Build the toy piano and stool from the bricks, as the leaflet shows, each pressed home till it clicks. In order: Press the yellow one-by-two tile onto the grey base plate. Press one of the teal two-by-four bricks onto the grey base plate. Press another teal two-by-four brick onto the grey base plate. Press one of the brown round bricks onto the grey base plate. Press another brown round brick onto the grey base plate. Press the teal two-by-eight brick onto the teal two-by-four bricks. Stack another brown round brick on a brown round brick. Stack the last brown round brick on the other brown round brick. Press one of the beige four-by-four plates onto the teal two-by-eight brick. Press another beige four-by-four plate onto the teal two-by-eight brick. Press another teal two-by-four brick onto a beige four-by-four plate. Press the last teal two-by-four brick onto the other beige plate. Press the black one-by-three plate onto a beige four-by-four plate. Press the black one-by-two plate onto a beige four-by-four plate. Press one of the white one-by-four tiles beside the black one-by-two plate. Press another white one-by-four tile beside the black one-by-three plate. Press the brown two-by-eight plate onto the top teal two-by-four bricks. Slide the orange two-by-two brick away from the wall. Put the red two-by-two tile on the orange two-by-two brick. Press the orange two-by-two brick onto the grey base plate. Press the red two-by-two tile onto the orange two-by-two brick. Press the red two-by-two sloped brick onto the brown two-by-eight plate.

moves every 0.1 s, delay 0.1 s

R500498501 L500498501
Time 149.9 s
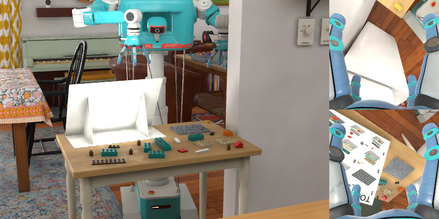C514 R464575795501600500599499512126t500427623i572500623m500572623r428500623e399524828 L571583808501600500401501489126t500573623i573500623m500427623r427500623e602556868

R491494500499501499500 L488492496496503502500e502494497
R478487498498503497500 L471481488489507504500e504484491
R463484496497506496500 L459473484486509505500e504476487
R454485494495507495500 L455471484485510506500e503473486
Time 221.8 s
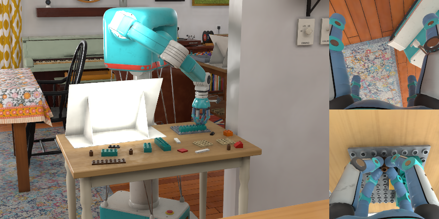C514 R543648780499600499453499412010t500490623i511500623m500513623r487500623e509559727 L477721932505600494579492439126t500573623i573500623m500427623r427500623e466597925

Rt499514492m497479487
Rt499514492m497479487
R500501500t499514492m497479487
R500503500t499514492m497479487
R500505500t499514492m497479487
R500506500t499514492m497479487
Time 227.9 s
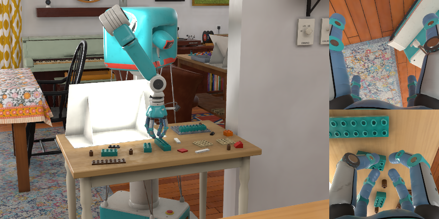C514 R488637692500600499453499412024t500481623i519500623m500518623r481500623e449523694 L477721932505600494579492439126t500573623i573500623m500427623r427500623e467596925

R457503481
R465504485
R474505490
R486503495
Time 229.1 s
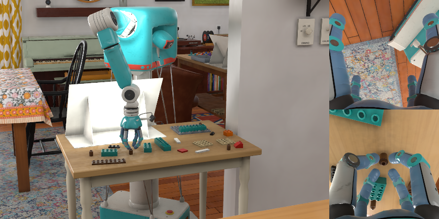C514 R466646686500600500453500412024t500481623i519500623m500518623r481500623e440525695 L477721932505600494579492439126t500573623i573500623m500427623r427500623e467597925

R500505500
R500504500
R500503500
R500501500
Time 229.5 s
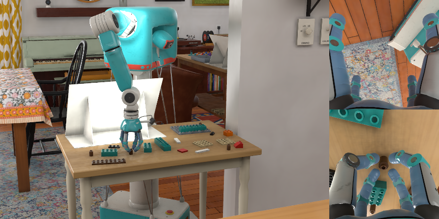C514 R466649686500600500453500412024t500481623i519500623m500518623r481500623e441527695 L477721932505600494579492439126t500573623i573500623m500427623r427500623e467597925

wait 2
Rt500505500i495500500m500496500r506500500
hold
Ri495500500m500495500
Rt500505500i495500500m500495500r506500499
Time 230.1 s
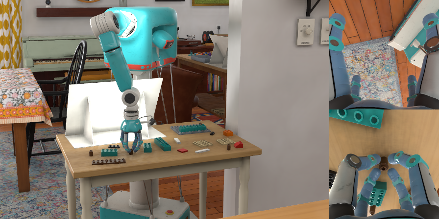C514 R466649686500600500453500412018t500485623i516500623m500516623r484500624e441528694 L477721932505600494579492439126t500573623i573500623m500427623r427500623e467597925

Rt500505500i495500500m500495500r506500499
Rt500503500i499500500m500499500r501500500
Rt500504497i492500496m500492496r508500496
Rt500509494i485500491m500485491r516500491
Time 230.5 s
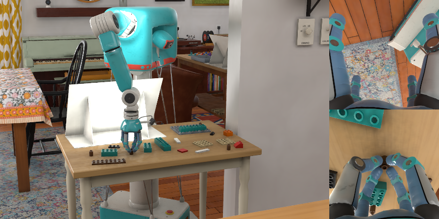C514 R466649686500600500453500412013t500488624i514500624m500514624r487500624e441528695 L477721932505600494579492439126t500573623i573500623m500427623r427500623e467597925

Rt500513492i480500487m500480487r521500487
Rm500481488
R500498500t500512493i481500489m500482489r519500488
R500496500i482500489
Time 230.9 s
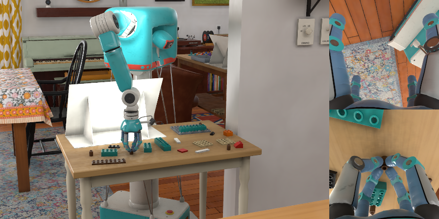C514 R466649686500600500453500412010t500489622i512500623m500512622r489500623e441528694 L477721932505600494579492439126t500573623i573500623m500427623r427500623e467597925

R500493500
R500491500
R500487500
R500483500
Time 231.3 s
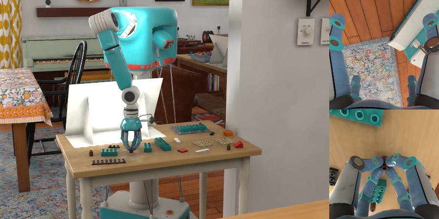C514 R465647686500600500453500412010t500489622i512500623m500512622r489500623e440526695 L477721932505600494579492439126t500573623i573500623m500427623r427500623e467597925

R500485500
R500491501
hold
R500499500500501500500
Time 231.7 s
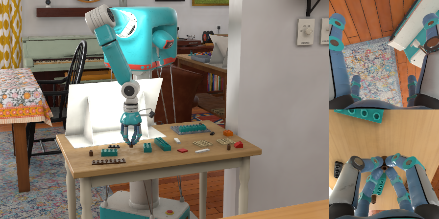C514 R465642686500600500453500412010t500489622i512500623m500512622r489500623e437522696 L477721932505600494579492439126t500573623i573500623m500427623r427500623e467597925

hold
hold
R516496503
R534492506
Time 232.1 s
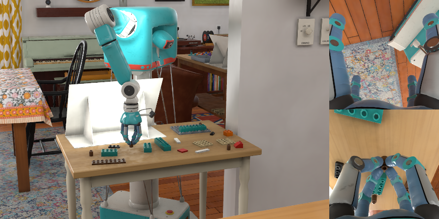C514 R465642686500600500452500412010t500489622i512500623m500512622r489500623e437522696 L477721932505600494579492439126t500573623i573500623m500427623r427500623e467597925

R546492509
R551493512
R552495515
R552496518
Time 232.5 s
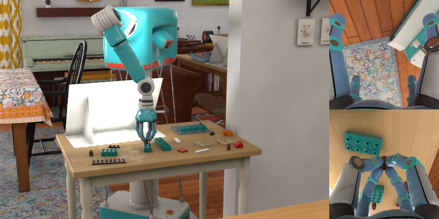C514 R483639689500600500452500412010t500489622i512500623m500512622r489500623e445524694 L477721932505600494579492439126t500573623i573500623m500427623r427500623e467597925

R550496522500499499500
R548496526
R544497531
R540497536
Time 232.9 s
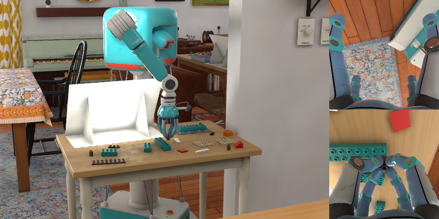C514 R505638698500600501453501412010t500489622i512500623m500512622r489500623e459528694 L477721932505600494579492439126t500573623i573500623m500427623r427500623e467597925

R534498542e536506507
R528498546
R520499549
R514499552
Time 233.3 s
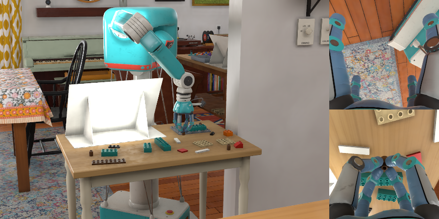C514 R520637716500600500453500412010t500489622i512500623m500512622r489500623e474531697 L477721931505600493579492439126t500573623i573500623m500427623r427500623e466597925

R507500554
R502500554
R496501554500499500500e526513514
R491502553
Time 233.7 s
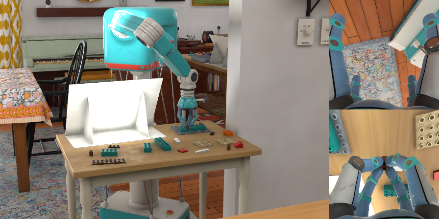C514 R524637739500600501453501412010t500489622i512500623m500512622r489500623e484536701 L477721932505600494579492439126t500573623i573500623m500427623r427500623e466597925

R488503553
R486504551
R485505545
R487507536
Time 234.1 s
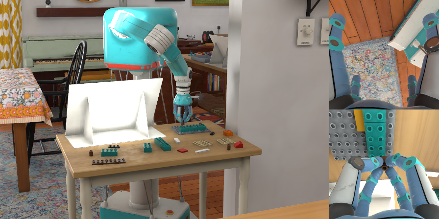C514 R520639761500600500454500411010t500489622i512500623m500512622r489500623e494544708 L477721932505600494579492439126t500573623i573500623m500427623r427500623e466597925

R492512521
R496514509
R498509501
R499503500
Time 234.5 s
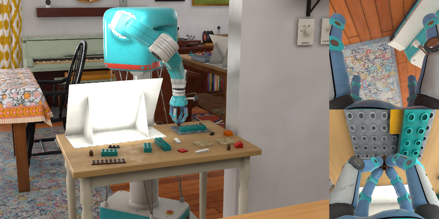C514 R516644772500600500454500411010t500489622i512500623m500512622r489500623e498552713 L477721932505600494579492439126t500573623i573500623m500427623r427500623e466597925

hold
hold
R500501499e502498501
R500503499501500500500
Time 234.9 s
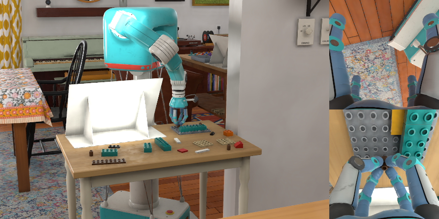C514 R516645772500600501454501411010t500489622i512500623m500512622r489500623e498553713 L477721932505600494579492439126t500573623i573500623m500427623r427500623e466597925

R500503499
R500502499500499500500
R500502500500493500500
R500502500500489500500
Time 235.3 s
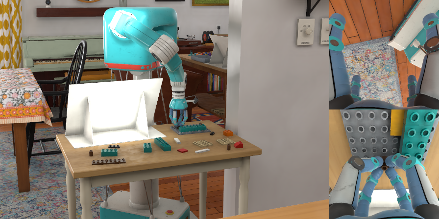C514 R516647771500600501454501411010t500489622i512500623m500512622r489500623e498553713 L477721932505600494579492439126t500573623i573500623m500427623r427500623e466597925

R500502500500498500500
R500503501500510500500
R500503500500516500500
R500504500500516500500
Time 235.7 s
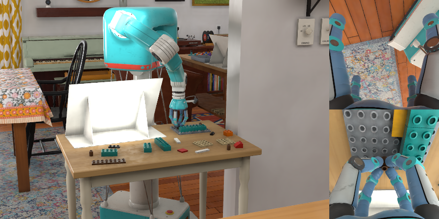C514 R516647771500600501456501410010t500489622i512500622m500512622r489500623e498553713 L477721932505600494579492439126t500573623i573500623m500427623r427500623e466597925

R500501500500504500500
R500500500500491500500
R500500500500490500500
hold
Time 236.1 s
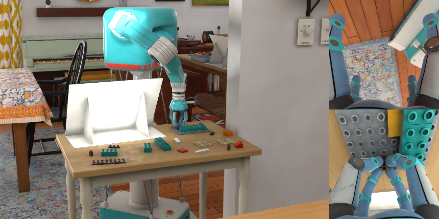C514 R516648771500600501451501413010t500489622i512500622m500512622r489500623e497554713 L477721932505600494579492439126t500573623i573500623m500427623r427500623e466597925

hold
R500502500
R500504500
R499505500
R499506500
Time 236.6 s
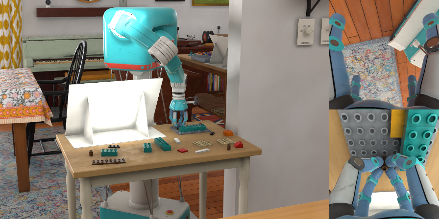C514 R516648771500600501454501411010t500489622i512500622m500512622r489500622e497554713 L477721932505600494579492439126t500573623i573500623m500427623r427500623e466597925

R500503500
R499499500
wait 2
R500499500
hold
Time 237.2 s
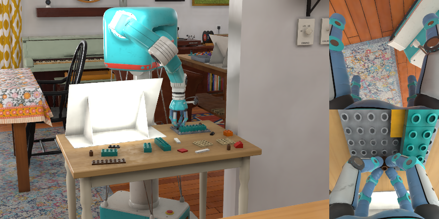C514 R516648771500600501454501411010t500489622i512500622m500512622r489500623e497554713 L477721932505600494579492439126t500573623i573500623m500427623r427500623e466597925

Rt500509495i486500492m500486493r515500492
Rt500503499i495500498m500495498r505500498
Rt500499500i501500500m500501500r499500500
Rt500498500i502500500m500502500r498500500
Rt500497500i503500500m500503500r498500500
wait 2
Rm500500499
R500498500t500499500m500501500r498500500
R500493500i501500500e503493499
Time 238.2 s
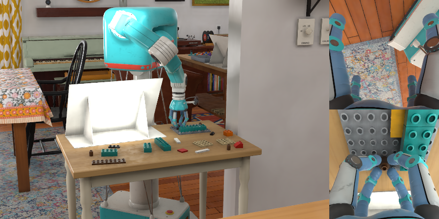C514 R516648771500600501454501411017t500485623i516500623m500516622r486500623e497554713 L477721932505600494579492439126t500573623i573500623m500427623r427500623e466597925

R500486500t500498500r497500500
R499481500r498500500
R500480500
R500487500
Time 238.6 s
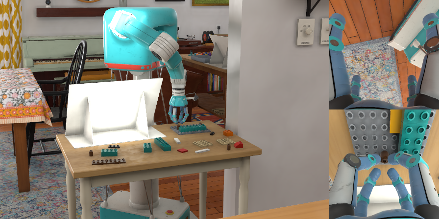C514 R516642771500600501454501411020t500483623i517500623m500516623r483500623e498551712 L477721932505600494579492439126t500573623i573500623m500427623r427500623e466597925

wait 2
R500499500
R500498498t500495500i505500500m500506500r495500500
R503494485t500487500i514500500m500514500r487500500
R506490470t500483500i517500500m500517500r483500500
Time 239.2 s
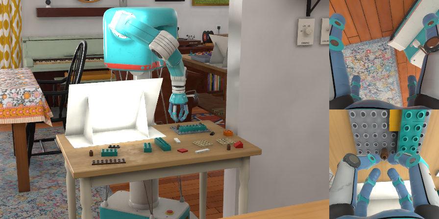C514 R516640771500600501454501411022t500482623i517500623m500517623r482500623e498548711 L477721932505600494579492439126t500573623i573500623m500427623r427500623e466597925

R507491458500501500500
R504494451
R500496447500501500500e472479482
R495497448500501500500e472479484
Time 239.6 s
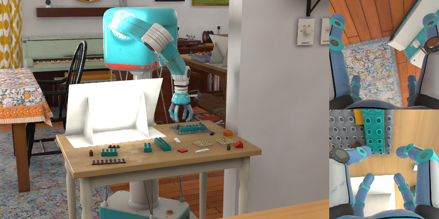C514 R518637754500600501453501412054t500466623i533500623m500533623r467500623e489540704 L477721932505600494579492439126t500573623i573500623m500427623r427500623e466597925

R489498449499501500500
R484499451499501500500
R478501452
R474502455500501500500
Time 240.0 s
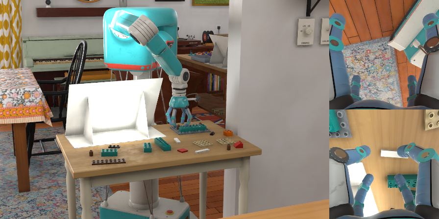C514 R514636732500600500452500413056t500465623i534500623m500534623r465500623e475532697 L477721932505600494579492439126t500573623i573500623m500427623r427500623e466597925

R471503459500502500500
R472504465e474491496
R475506474
R483506483
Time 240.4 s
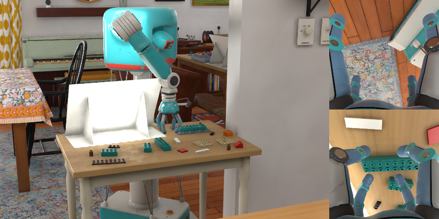C514 R502638715500600501450501413056t500465623i534500623m500534623r465500623e461528694 L477721932505600494579492439126t500573623i573500623m500427623r427500623e466597925

R490504491
R497501497
hold
hold
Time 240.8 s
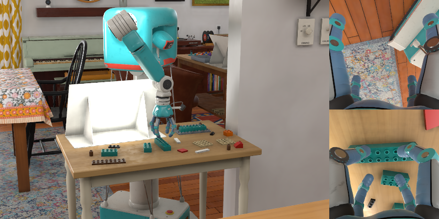C514 R497640710501600500450501413056t500465623i534500623m500534623r465500623e458528694 L477721932505600494579492439126t500573623i573500623m500427623r427500623e466597925

R500510502499497501500
R500520503499494501500
R500519502500495500500
R500511500
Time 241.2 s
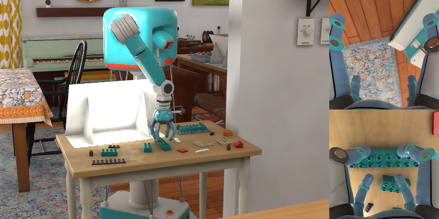C514 R497646711499600500455499411056t500465623i534500623m500534623r465500623e461531694 L477721932505600494579492439126t500573623i573500623m500427623r427500623e466597925

R500506500
R500503501
R500501500
hold
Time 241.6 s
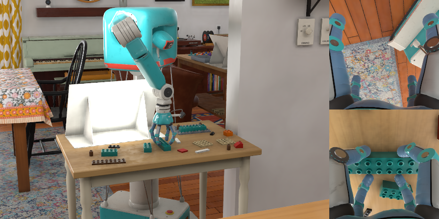C514 R497649711500600500455500411056t500465623i534500623m500534623r465500623e462534695 L477721932505600494579492439126t500573623i573500623m500427623r427500623e466597925

hold
Rt500503500i496500500m500497500r504500500
Rt500504500m500496500r505500500
Rt500504500i496500500r505500500
Rt500504500i496500500m500496500r505500500
Rt500504500i496500500m500496500r505500500
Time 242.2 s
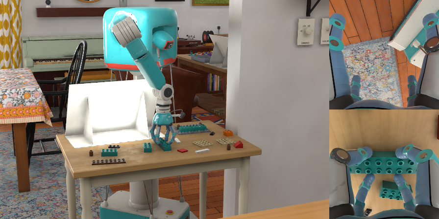C514 R497649711500600500455500411048t500469623i530500623m500531623r470500623e462534695 L477721932505600494579492439126t500573623i573500623m500427623r427500623e466597925

Rt500502500i496500500r501500500
Rt500504499i493500498m500493498r508500497
Rt500514495i479500492m500479492r522500491
Rt500523489i468500482m500468483r534500481
Ri470500484m500471485r530500484
Rt500519491i469500483m500470484r530500483
R500498500t500520490m500469483r531500482
